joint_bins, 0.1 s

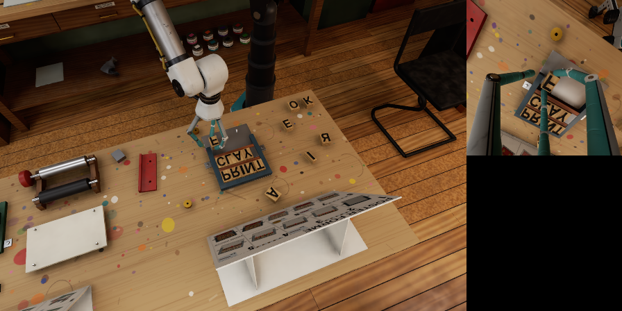R joints 32 120 -82 105 -78 43 111, 159 -640 46, -5 -9 -99, 58 80 -10, 46, tips 0 -30 199, 26 15 199, -26 15 199. Torso joints 429. Base. Camera 559 -1060 839, -32 44 -84, 83 55 -3

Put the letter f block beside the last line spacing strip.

128 127 127 127 128 127 128 46 128 128 128 128 128 128 128 128 128 128 128 128 128
